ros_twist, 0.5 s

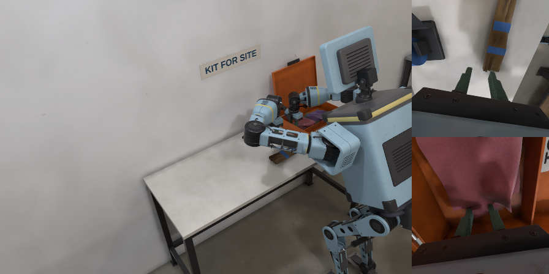R 606 -37 18, -1 1 -100, -100 -8 0, 34. L 484 221 148, 1 1 -100, -100 8 -1, 37. Base. Camera -707 1183 1213, 75 -34 -56, -49 -86 -13

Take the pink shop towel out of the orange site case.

right_twist: {linear: {x: -0.001, y: 0.001, z: -0.007}, angular: {x: 0.00, y: 0.00, z: 0.00}}
right_gripper: {position: 0.034}
left_twist: {linear: {x: 0.000, y: 0.000, z: 0.000}, angular: {x: 0.00, y: 0.00, z: 0.00}}
left_gripper: {position: 0.037}
cmd_vel: {linear: {x: 0.000, y: 0.000}, angular: {z: 0.000}}
